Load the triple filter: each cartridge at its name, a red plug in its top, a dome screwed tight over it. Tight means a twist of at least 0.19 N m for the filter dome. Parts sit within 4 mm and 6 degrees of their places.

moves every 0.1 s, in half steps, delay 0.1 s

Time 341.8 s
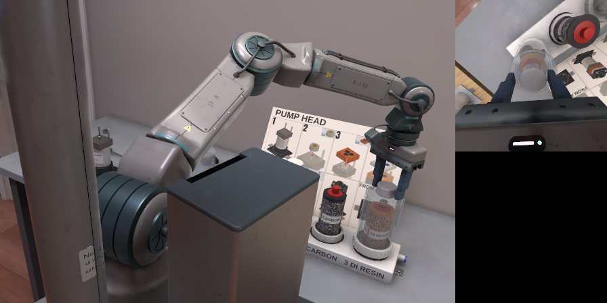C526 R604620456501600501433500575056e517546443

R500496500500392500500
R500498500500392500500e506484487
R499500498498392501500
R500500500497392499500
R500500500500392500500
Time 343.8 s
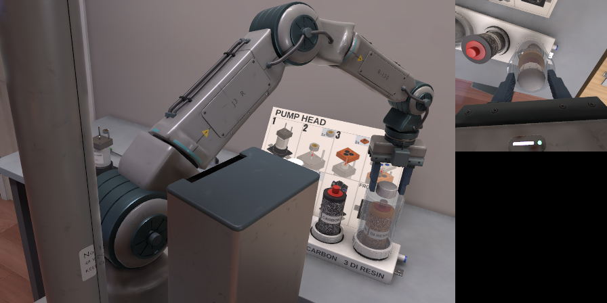C526 R603619456501600501600499507056e529529420

R500500500500392500500
R498500501500392500500
R499500498500392500500
R500500500500392500500
R498502501500392500500
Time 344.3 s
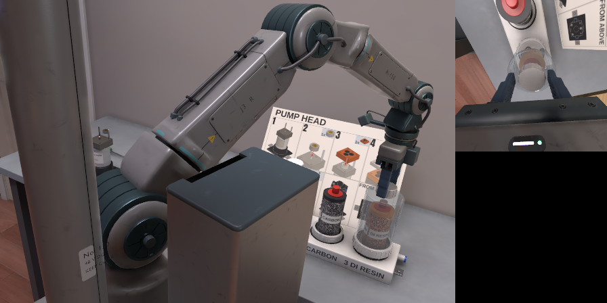C526 R603619456501600501547499588056e533528414

R498502501500392500500
R500502500500392500500
R500500500500398500500
R500500500500436500500
R500500500500478500500
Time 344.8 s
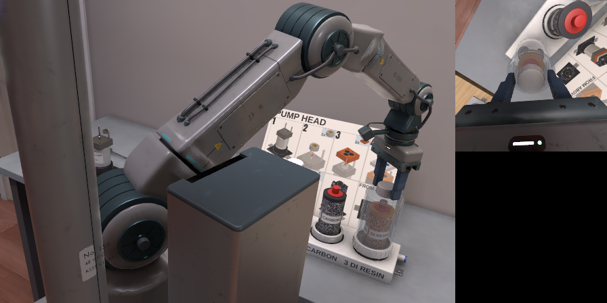C526 R604620456501600501462500593056e537528408

hold
hold
R498500501500500500477
hold
hold
hold
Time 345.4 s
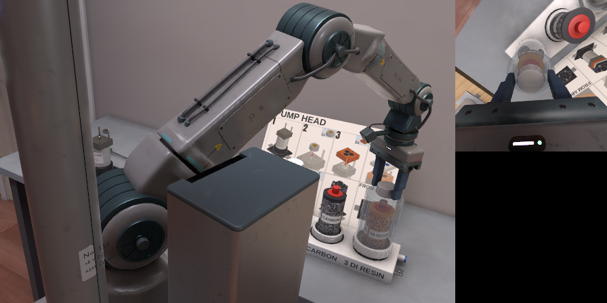C526 R603620456501600501461500592056e537528408

hold
hold
R500498500500508500500
R500500500500546500500
R500500500500586500500
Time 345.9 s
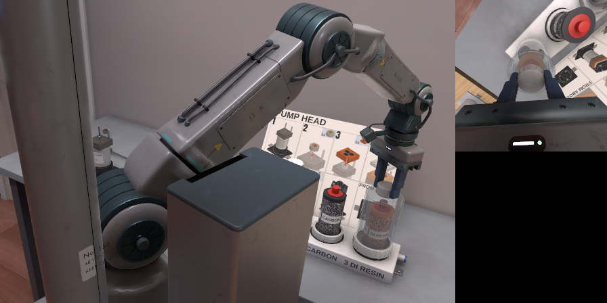C526 R603620456501600500467500594042e536528409

R500500500502604499500
R500500500502608499500
R499500498502608499500
R501500497502608499500
R501500497502608499500e480504529
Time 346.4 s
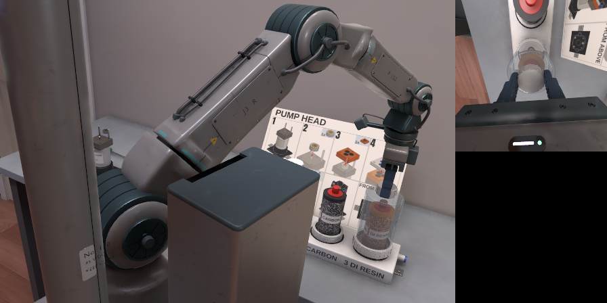C526 R603620456501600500559499581042e532528415

R501500497502608499500
R500500496501608497500
R500500496499608498500
R500500496499608498500
R500500496499608498500
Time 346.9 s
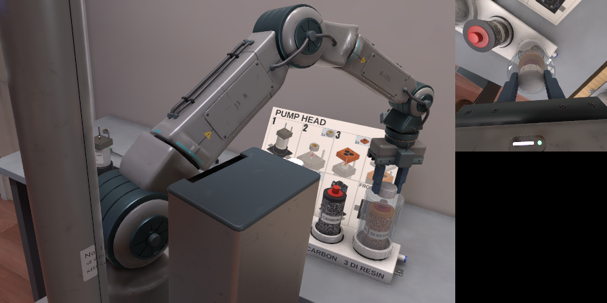C526 R604620457501600501600499493042e528530423

R497500495499610498500
R497500495499610498500
R497500495500608500500
R497500495500608500500
R497500495498608501500
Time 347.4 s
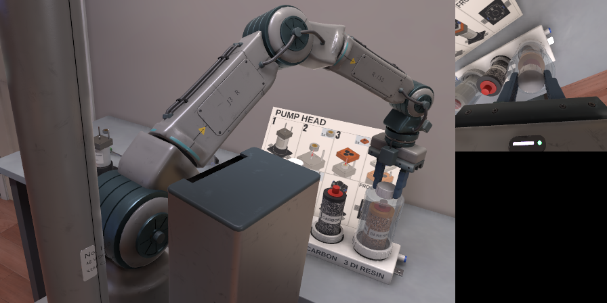C526 R604620456502600501546501411042e524533429

R497500495498608501500
R498500497501608502500
R498500497501608502500
R498498497500608500500
R498498497500608500500
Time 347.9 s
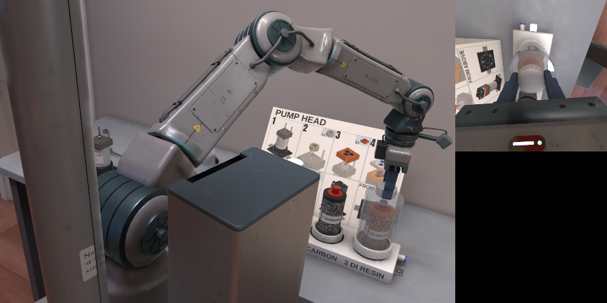C526 R604621456501600501449501414042e521537435

R498498497500608500500
R499498498502608499500
R499498498502608499500e488520522
R499498498502608499500
R501498497500608500500
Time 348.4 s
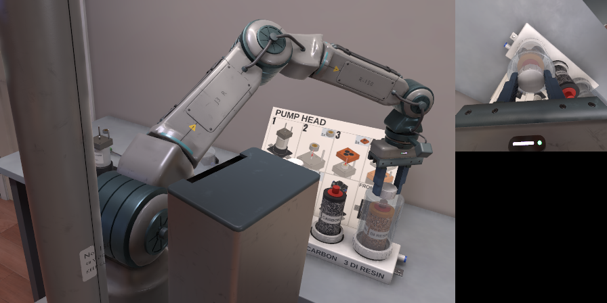C526 R603621456501600501400501497042e518542440

R502498499500608500500
R502498499500608500500
R502498499500608500500
R502498499502608499500e492524517
R503498498502602499500
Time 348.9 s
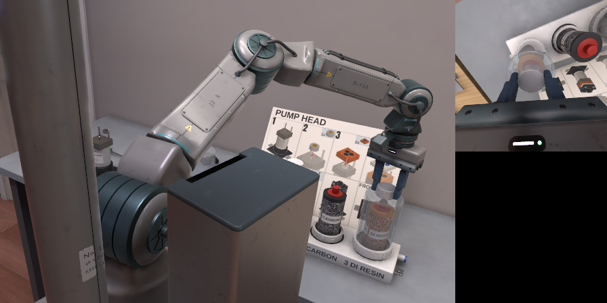C526 R603621456501600501445500583042e516548445

R503498498500564500500
R503498498500524500500
hold
hold
R503498498501498497514
